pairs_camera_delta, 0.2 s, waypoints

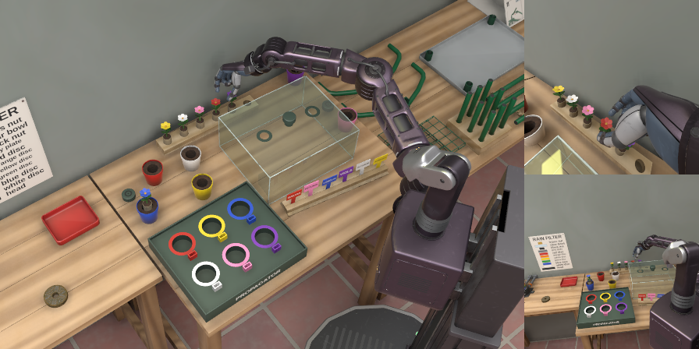R -106 -225 1876, -34 80 49, -74 -55 39, 19, tips 12 17 105, 12 61 105, 6 37 62, -9 34 55, -18 33 50. Base. Camera 1511, 3 -60 -80

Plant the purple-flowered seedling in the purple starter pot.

position x=+30 y=-29 z=+47 rotation rx=-0.1 ry=+1.2 rz=+1.6 grip=-1 thumb thumb_x=+0 thumb_y=-1 thumb_z=+0 index index_x=+0 index_y=+1 index_z=+0 middle middle_x=+0 middle_y=+0 middle_z=+0 ring ring_x=+0 ring_y=+0 ring_z=-1 little little_x=+0 little_y=+0 little_z=+0 | base forward=+0 left=+0 turn_left=+0.0
